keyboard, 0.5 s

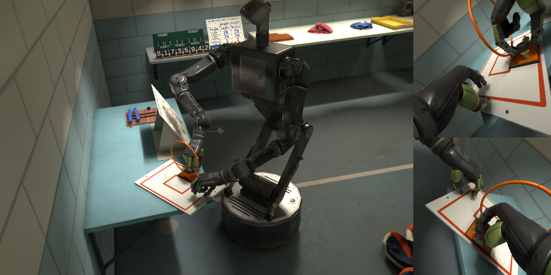R -102 958 1347, -2 100 -9, -48 -9 -88, 29, tips 15 25 124, 24 69 126, 6 69 125, -10 40 66, -21 39 60. L -83 985 1199, -41 91 3, 91 41 -9, 30, tips 15 -24 124, 24 -69 125, 6 -70 125, -10 -40 66, -22 -39 59. Base. Camera 1724, -3 51 86, 100 6 0

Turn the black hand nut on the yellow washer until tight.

R> r1 w1 e11 l1 x15 thumb -1 9 0 index -1 -5 0 middle 0 -10 0 L> z12
